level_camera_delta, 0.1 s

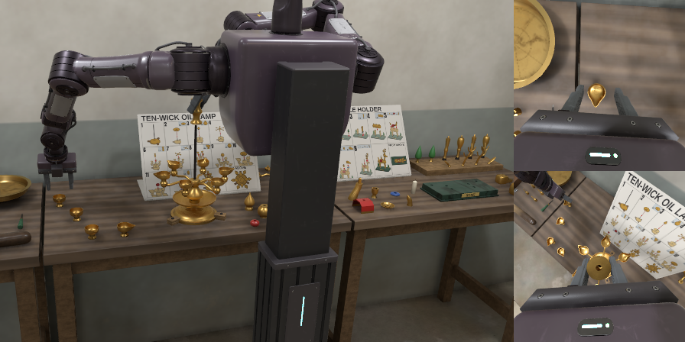R -162 398 1580, -45 86 22, 43 0 90, 35. L -595 684 1595, -11 93 36, 96 0 28, 57. Base. Camera 1536, 2 35 94, 100 -6 0

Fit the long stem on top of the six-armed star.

R500503500500500500488 L500499500 B500500500
